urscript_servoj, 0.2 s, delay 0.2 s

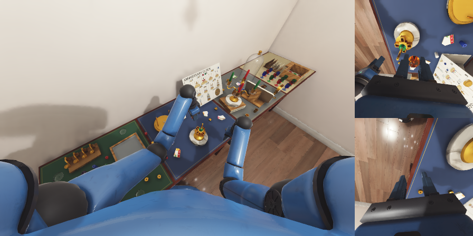R joints 20 6 109 0 -111 7, 444 -349 887, 5 -1 -100, 45 89 1, 41. L joints -31 35 89 11 -112 -29, 543 -109 1021, 7 -25 -97, 91 42 -4, 28. Torso joints 706. Base. Head -1 54. Camera 103 -1 1622, 58 -1 -81, -1 -100 0
servoj([0.3540, 0.0971, 1.8999, 0.0040, -1.9442, 0.1194]) # right
rq_move(143) # right
servoj([-0.5427, 0.6069, 1.5467, 0.1912, -1.9568, -0.5012]) # left
rq_move(180) # left
set_torso([0.706])
set_base([0.000, 0.000, 0.0000])
set_head([-0.0101, 0.9498])

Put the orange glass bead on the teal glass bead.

servoj([0.3526, 0.0970, 1.9003, 0.0038, -1.9444, 0.1207]) # right
servoj([-0.6539, 0.6095, 1.5116, 0.2006, -1.8808, -0.6168]) # left
rq_move(185) # left
set_base([0.000, 0.000, 0.0001])
